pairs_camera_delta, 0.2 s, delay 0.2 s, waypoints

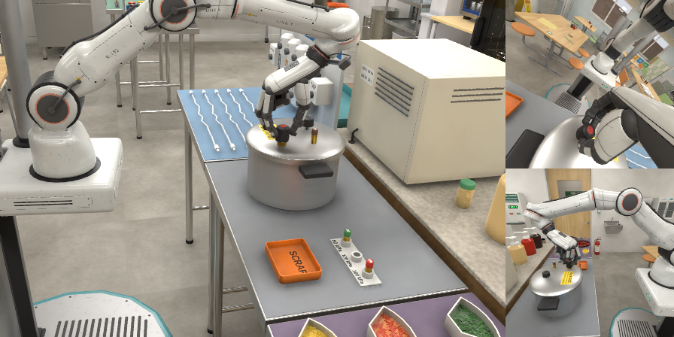R 78 -105 1325, -4 88 46, -99 1 -11, 30, tips 23 38 177, 34 89 178, 9 89 178, -15 61 79, -31 59 72. Base. Camera 735, 5 -89 -46

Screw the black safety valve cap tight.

position x=+0 y=+0 z=+0 rotation rx=+0.5 ry=-9.3 rz=-4.8 grip=+3 thumb thumb_x=-1 thumb_y=-1 thumb_z=+0 index index_x=+0 index_y=+2 index_z=+0 middle middle_x=+0 middle_y=+1 middle_z=+0 ring ring_x=+0 ring_y=+0 ring_z=+0 little little_x=+1 little_y=+0 little_z=+0 | base forward=+0 left=+0 turn_left=+0.0
